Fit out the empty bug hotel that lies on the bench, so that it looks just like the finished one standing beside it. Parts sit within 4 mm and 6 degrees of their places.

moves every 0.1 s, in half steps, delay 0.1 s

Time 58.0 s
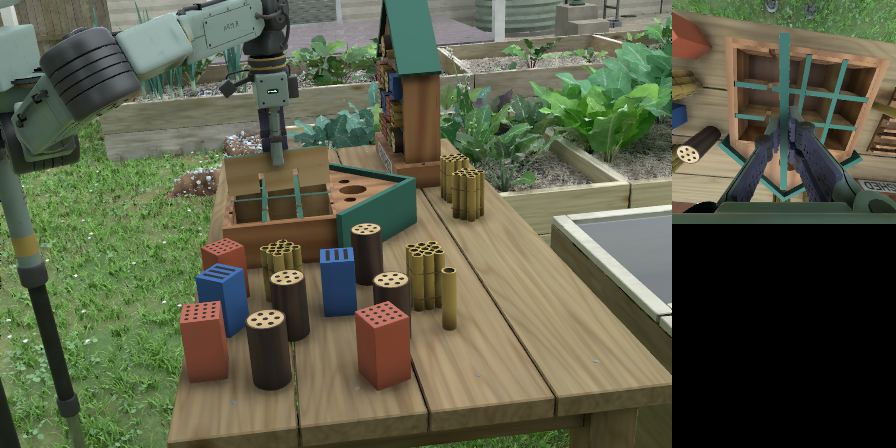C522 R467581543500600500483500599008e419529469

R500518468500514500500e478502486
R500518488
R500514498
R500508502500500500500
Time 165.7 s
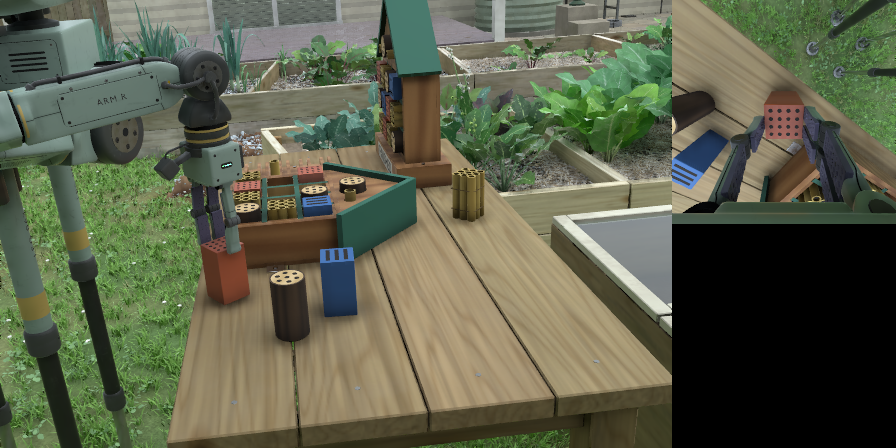C522 R447595493500600500435500576048e366545454

R508414522500508500500e520442510
R514410538500512500500e532432512
R522422558500520500500e548430512
R530438576500526500500e574446504
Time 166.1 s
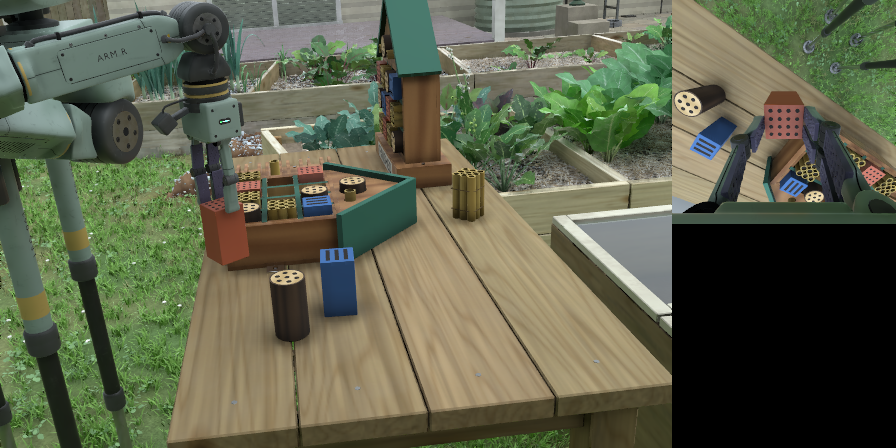C522 R449578497500600500440500580048e370534456

R534462586500530500500e594466498
R536478594500532500500e614484494
R536490598500534500500e626494497
R536498598502534500500e634504505
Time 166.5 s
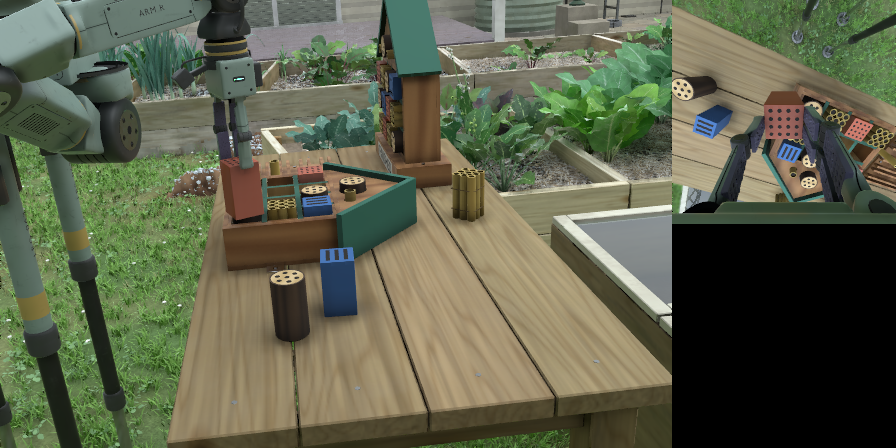C522 R456569515500600499458501591048e390525457

R538504598502534500500e626498515
R538508596502534500500e624498527
R532514582500530498500e612510528
R522522558500520498500e578514522
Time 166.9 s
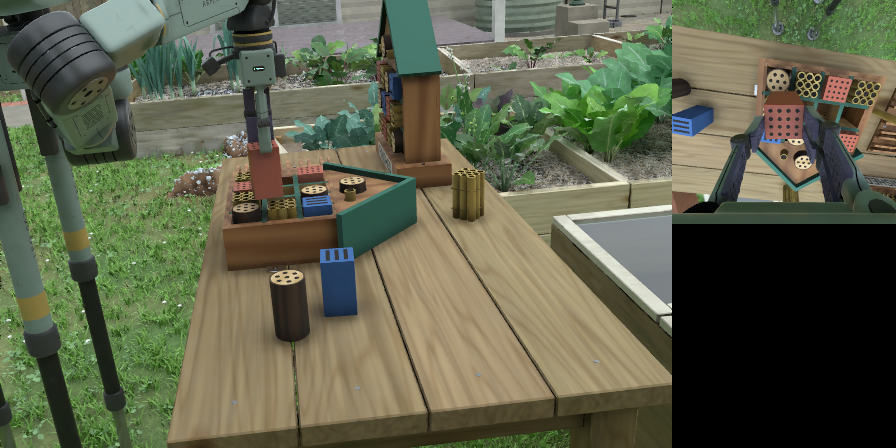C522 R464570539499600500485500599048e423524462

R512524534502512500500
R504520512
R500512502
R500506498
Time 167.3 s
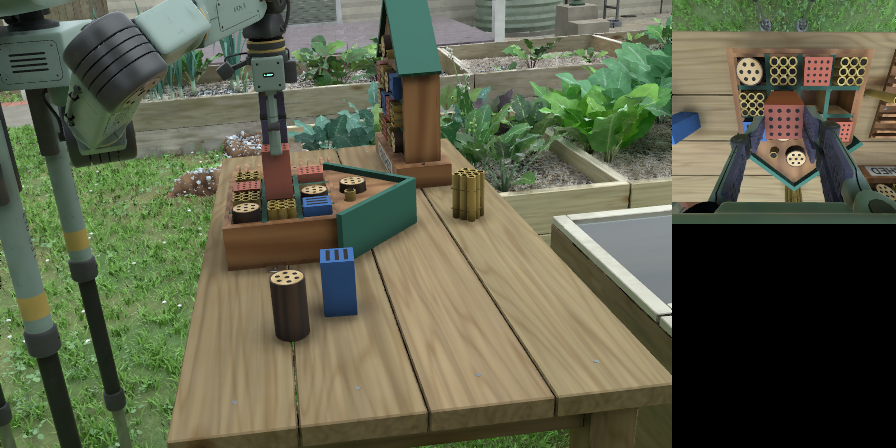C522 R467574545500600500492500600048e428526464

hold
hold
hold
R502508500
R504516498
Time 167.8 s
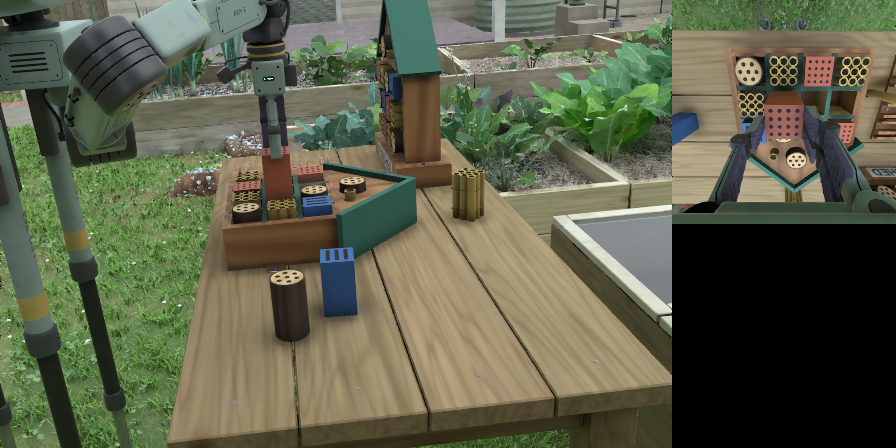C522 R467575545500600500492500600048e428526464

R502520498
R500522500
R500536500
R500548500
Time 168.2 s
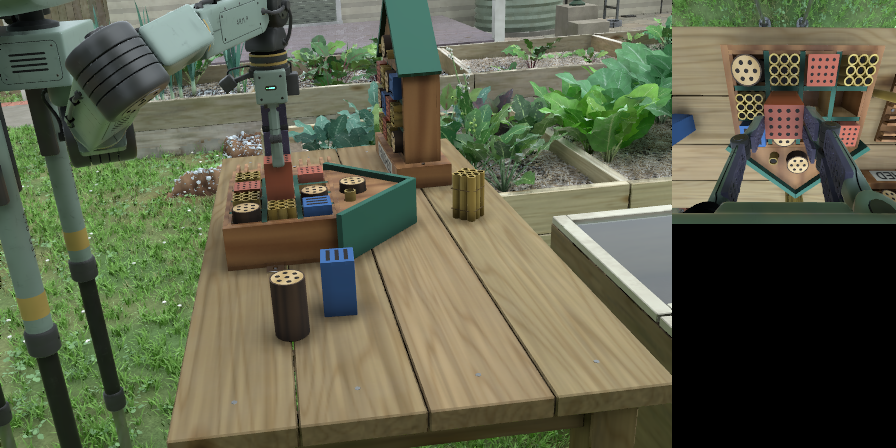C522 R467580545500600500492500600048e429528463

R500552500
R498546500e504512496
R498534500
R500520500
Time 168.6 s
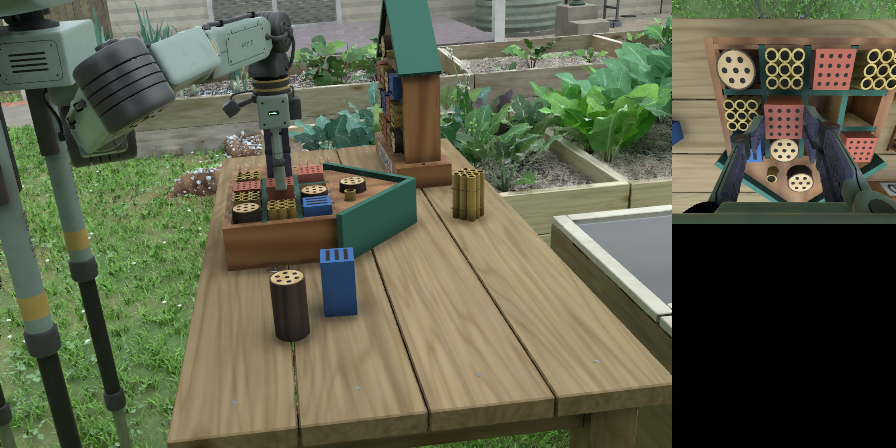C522 R467591545500600500492500600048e430532462

R502508500
hold
R498498500
hold
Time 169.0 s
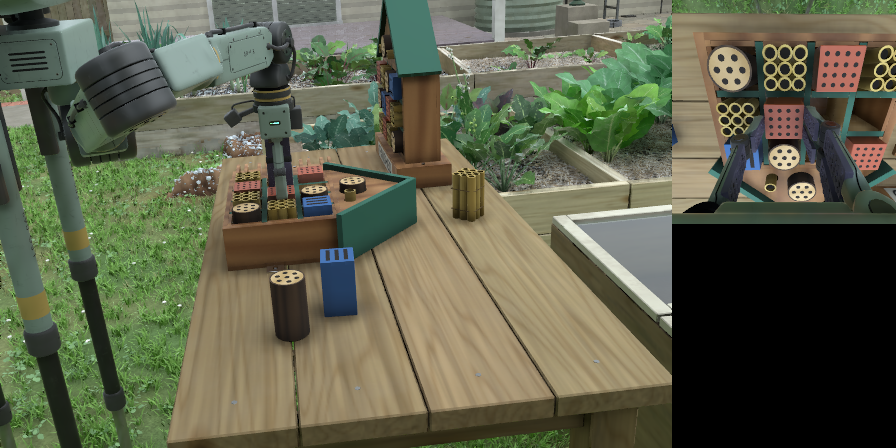C522 R467594545500600500492500600048e431533462

R500500500500500500512
hold
hold
hold
